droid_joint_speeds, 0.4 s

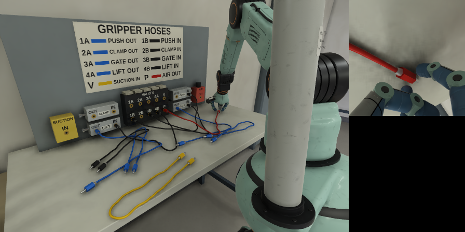R joints 36 49 91 0 10 11, 494 -402 15, 29 -30 -91, 64 -65 42, 34, tips 0 29 102, 20 11 147, -20 11 146. Torso joints 281. Base. Camera -160 485 413, 72 -58 -37, -63 -78 -1

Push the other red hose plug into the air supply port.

[-0.04, -0.01, 0.05, -0.62, -0.03, 0.79, 0.76, 0.000, 0.000, 0.000, 0.000, 0.000, 0.000, 0.000, 0.000, 0.000, 0.000, 0.000, 0.000, 0.000]
